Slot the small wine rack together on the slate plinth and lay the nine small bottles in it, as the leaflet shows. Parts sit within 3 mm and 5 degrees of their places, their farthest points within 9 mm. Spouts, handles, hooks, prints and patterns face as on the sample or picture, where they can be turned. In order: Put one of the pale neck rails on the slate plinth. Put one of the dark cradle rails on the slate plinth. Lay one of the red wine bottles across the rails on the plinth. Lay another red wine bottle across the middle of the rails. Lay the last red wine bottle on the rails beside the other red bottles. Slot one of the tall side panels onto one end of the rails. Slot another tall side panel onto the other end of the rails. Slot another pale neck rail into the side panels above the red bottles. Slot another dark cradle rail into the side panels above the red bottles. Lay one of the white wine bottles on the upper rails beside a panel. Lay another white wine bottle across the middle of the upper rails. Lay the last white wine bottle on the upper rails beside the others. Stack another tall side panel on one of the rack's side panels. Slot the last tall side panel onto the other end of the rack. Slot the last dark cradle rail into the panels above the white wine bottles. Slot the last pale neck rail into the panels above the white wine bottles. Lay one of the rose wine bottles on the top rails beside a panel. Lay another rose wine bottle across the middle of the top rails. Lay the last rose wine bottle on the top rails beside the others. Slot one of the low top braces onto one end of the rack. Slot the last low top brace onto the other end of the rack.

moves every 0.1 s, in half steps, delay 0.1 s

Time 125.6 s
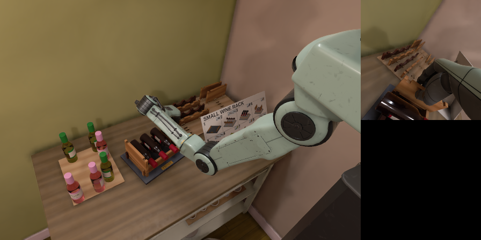C544 R494720467507600504574492567006t519543648i531567650m507568650r487552567e533673383

R500506500
R500506500
R500504500
R500504500
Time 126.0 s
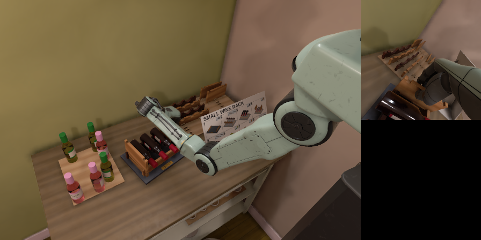C544 R494721467507600504574492567006t519543648i531567650m507568650r487552567e533673382

R500504500
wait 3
Rt501512496i499494498m500494497
R500500500t501500500i500499500m500499500
Rt500499500i500501500m500501500
hold
Rt500500499i500501500m500501500
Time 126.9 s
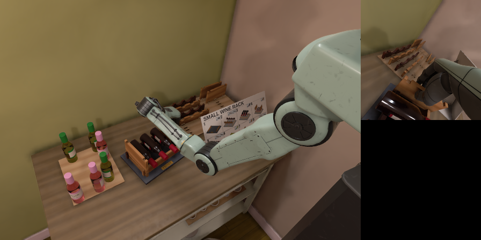C544 R494722467507600504574492567010t519541649i531569650m507570650r487552567e533673382

Ri500501500m500501500
Rt500496500i500505500m500505500r500500501
Rt500494500i500508499m500507499r500498505
Rt501495501i500506500m501505500r500498506
R500496500t501498500i500503500r500499506
R500482500r500499507
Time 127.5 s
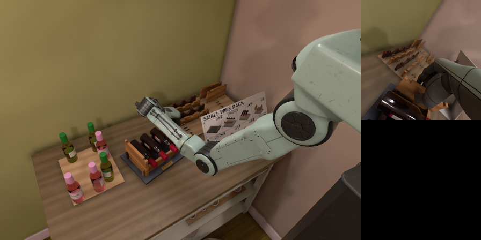C544 R494722467507600504574492567021t519536648i531576650m507576649r487550571e533673382

R502464501t500501500r500499506
R503454507500494500500r500498505
R503454514498486499500
R507466529497476501500
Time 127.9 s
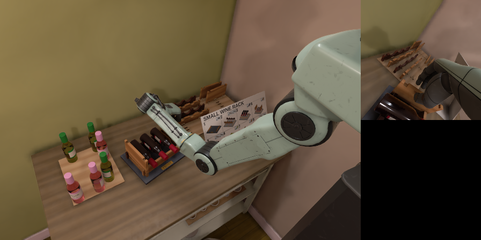C544 R494715468507600505573492568022t519536648i531577650m508577650r487549579e533673383

R510482543496468499500
R511494551497464498500
R511500556497464501500
R512506557497464501500
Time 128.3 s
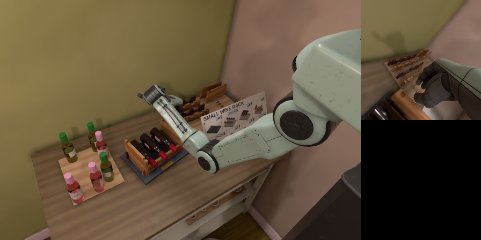C544 R496710476507600503555494583021t519536649i531577650m508577650r487548580e536673385

R512512557500464500500
R512516557500464500500
R512518557500464500500
R512518557500464500500
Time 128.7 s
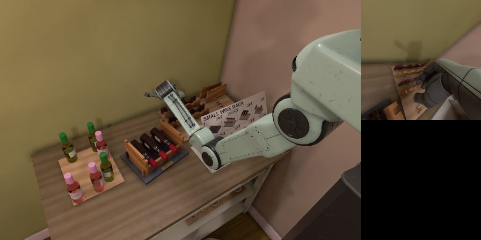C544 R499713489506600502530496595021t519536649i531577650m508577650r487548580e540673389

R512520557502464501500
R512520557502464501500
R512522557502464501500
R512522557502464501500
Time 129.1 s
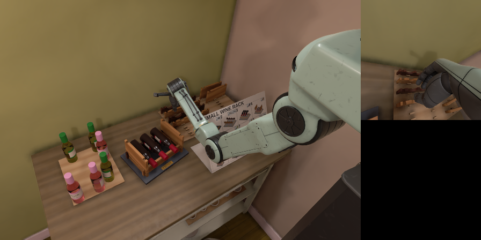C544 R502717502506600503503496600021t519536649i531577650m508577650r487548580e544671395

R512524554503464499500
R512524554503464499500
R511526551503464499500
R511526548503464499500
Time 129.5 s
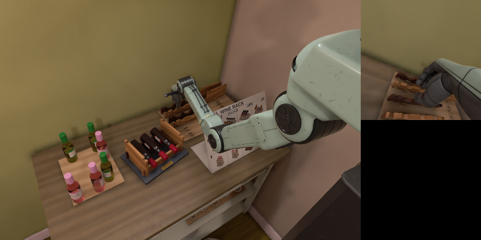C544 R504722514506600506475496597021t519536649i531577650m508577650r487548580e547667404

R510528543504466501500
R508526534503472502500
R507524522502478501500
R503524509503488499500
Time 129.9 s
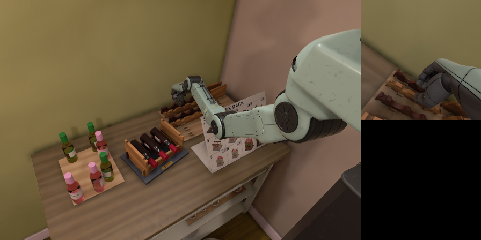C544 R506728524505599509451494587021t519536649i531577650m508577650r487548580e549660414

R499526502502496501500
R498516499
hold
R500502500
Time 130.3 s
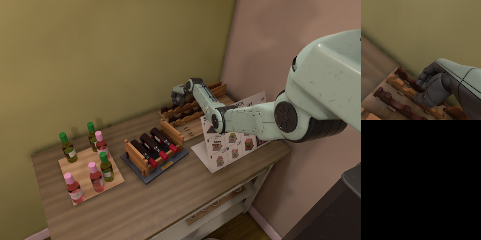C544 R507732526504599510446493584021t519536649i531577650m508577650r487548580e549657417

hold
hold
hold
R501514498
